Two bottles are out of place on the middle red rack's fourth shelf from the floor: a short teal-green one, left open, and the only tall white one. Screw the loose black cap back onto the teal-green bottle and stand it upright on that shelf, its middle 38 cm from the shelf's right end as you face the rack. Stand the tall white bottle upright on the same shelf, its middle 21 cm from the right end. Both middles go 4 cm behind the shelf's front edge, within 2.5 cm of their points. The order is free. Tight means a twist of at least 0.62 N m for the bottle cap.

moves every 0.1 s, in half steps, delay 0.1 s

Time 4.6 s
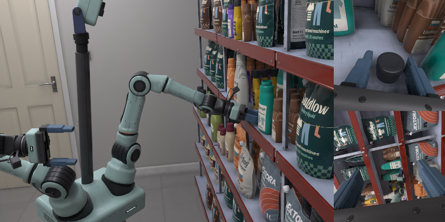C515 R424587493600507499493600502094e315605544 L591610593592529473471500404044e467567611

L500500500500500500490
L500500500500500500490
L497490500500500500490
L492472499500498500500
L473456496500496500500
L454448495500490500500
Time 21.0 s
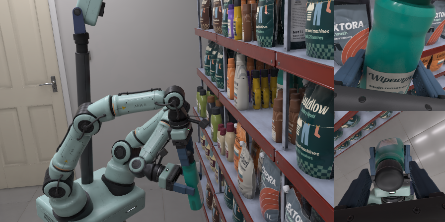C515 R509621531514598513472517405066e428578530 L517646532592518465462517409079e503592599

R500500500500500500460
R500500500500500500460
R500500500500500500460
R500500500500500500490
R500500500500506500490
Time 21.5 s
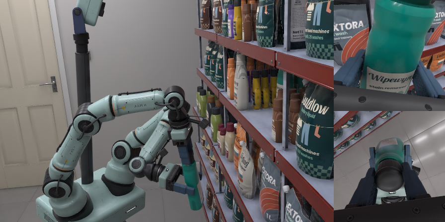C515 R509621530514598513472517405043e428578530 L517646532592518465462517409079e503592599

R500500500504530505490
R500500500508558509500e500496513
R500500500513590512500 Le494494500
R500498500514612514500
R498500501517624517500
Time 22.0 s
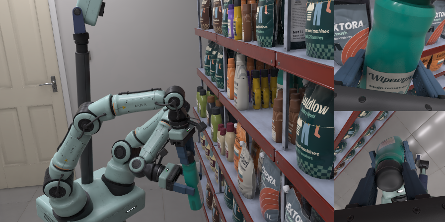C515 R509621530514598513444519419043e428578532 L517646532592519464461517409079e503592599

R498498501517626517500
R500498500518628519500
R500498500518628519500
R498498501520628517500e502496521
R498498501519628516500
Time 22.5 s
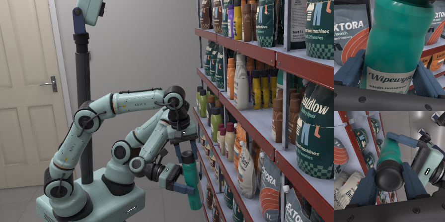C515 R509621530513598513401513503043e428577535 L517646532592518465461517409079e502591599

R498498501519628516500
R501498502520628517500
R501498502520628517500
R501498502520628517500
R498498501519628516500
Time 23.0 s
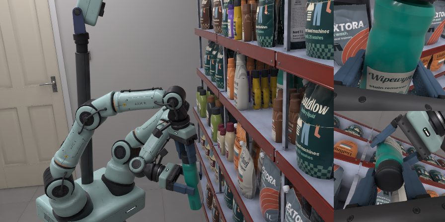C515 R509621530513598513448496585043e429577539 L517646532592518465462518409079e502591599

R498498501519630516500e504498523
R500498500520630514500
R500496500520628514500
R501496502520628514500
R500496500519628516500
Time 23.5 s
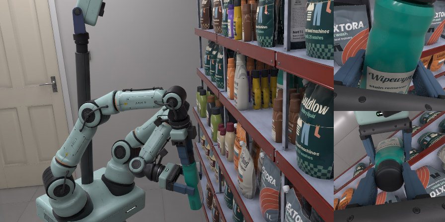C515 R509621530513598513544483588043e431577544 L517646532592518465462518409079e502591599

R500496500519630516500e508504522
R502496499519630516500
R502496499517628514500
R502496499517628514500
R500496500517628514500
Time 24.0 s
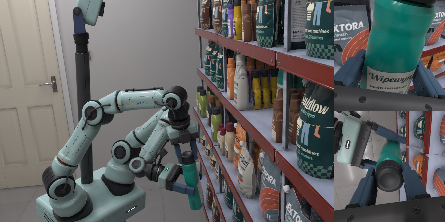C515 R509621531512598513599486508043e433578549 L517646532592518464461518409079e502591599

R500496500517630514500e508506525
R500496500517630514500
R500496500519630516500
R500496497517628517500
R500496497516626516500
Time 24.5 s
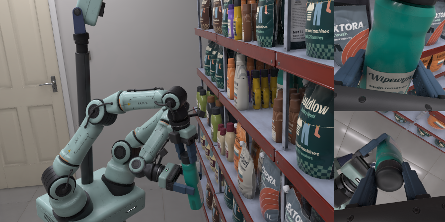C515 R509621531513598513561503421043e435580554 L516646532592518464461518409079e502591599

R499496498514612514500
R500496500512594511500e510508518
R500494500508560506500
R500494500504532505500
hold
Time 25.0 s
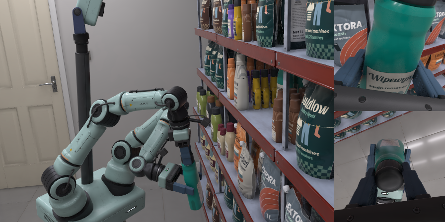C515 R509621530514598513488515402043e437582557 L516646531591518462459517410079e502591600

hold
hold
R498496501503506500529
hold
hold
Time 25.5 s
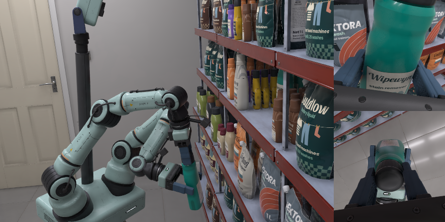C515 R509621530514598513484515402058e437582557 L516646532591519463460517410079e502591600

hold
R499498498500504500500
R497482497500508500500
R494462492501512502500
R486440480504516499500
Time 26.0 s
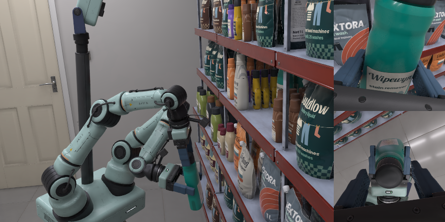C515 R509620530514598513481516403072e437582557 L517646532592518465462517409079e502592599

R476430465509518495500 L501496502
R464436442514514486500 L512484511500496500500
R455452422516508476500 L525468523498490501500
R450466406517502467500 L545446541497482503500
R444472400516500463500e424458454 L559428555497474503500
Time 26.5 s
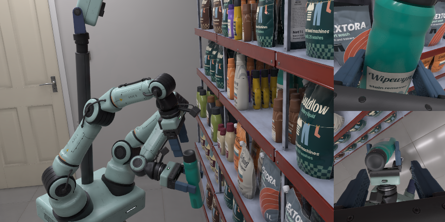C515 R503607521523596519472525407072e431577549 L519644533592519467464517408079e501589602

R445474397512498461500 L570416564497470503500
R443474396509500458500 L572412567496470501500
R446474396505500456500 L574410569496470501500
R446474396502502456500 L572410570496470501500
R449476399499502459500 L570412574494472502500
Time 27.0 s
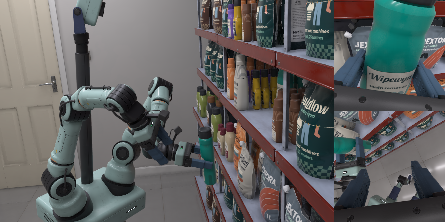C515 R491601498550582527483541410072e413569537 L534627547597520486484514402079e484574617

R452476407497504463500 L568416581494474502500
R461480426497504469500 L565418586494476502500
R472484448496504477500 L562422592494478502500
R485492470 L557426598494482502500
L554432604496486501500
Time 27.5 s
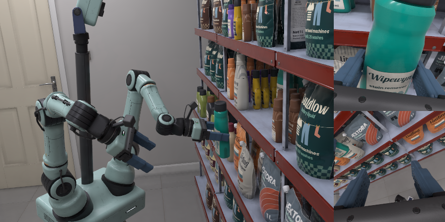C515 R481596480571566525492543410072e399568527 L549609565597523505503509400079e461565623

L548438609494490500500
L543444613494492500500
L537450615493496501500e440498509
L534454618
L534456618496498501500
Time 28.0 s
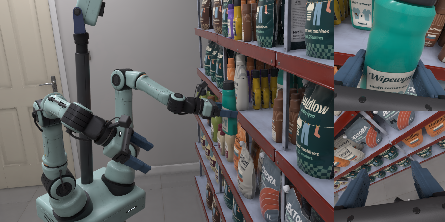C515 R480595478572565524493542410072e398568526 L560596589596524511510505401079e446563626

L536458614496498501500
L543466597496500501500
L556474578496500501500
L571486553
L582494532
